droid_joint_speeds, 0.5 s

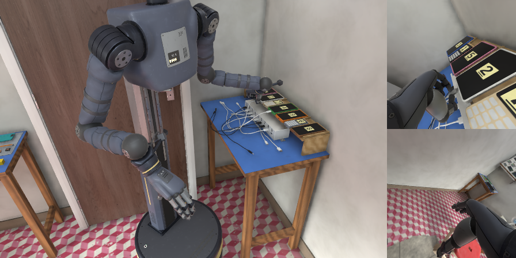R joints -28 13 17 131 29 -71 -14, 340 -300 209, 0 0 -100, 99 17 0, 96, tips 15 -12 123, 21 106 124, 4 106 125, -13 107 122, -28 104 102. L joints -20 21 34 88 -16 -98 113, 136 623 104, -11 14 -98, 80 -57 -18, 0, tips 18 -37 106, 19 -57 108, 7 -45 63, -10 -43 56, -22 -41 51. Torso joints 927. Base. Camera 752 -673 830, -55 64 -54, 78 62 -5

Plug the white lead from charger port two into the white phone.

[0.00, 0.00, -0.01, 0.00, -0.01, 0.00, 0.00, 0.00, 0.000, 0.000, 0.000, 0.000, 0.000, 0.000, 0.000, 0.000, 0.000, 0.000, 0.000, 0.000, 0.000, 0.000, 0.000, 0.12, 0.03, 0.03, -0.13, -0.01, -0.07, 0.04, 1.00, 0.000, 0.000, 0.000, 0.000, 0.000, 0.000, 0.000, 0.000, 0.000, 0.000, 0.000, 0.000, 0.000, 0.000, 0.000, 0.000, 0.000, 0.000, 0.000]
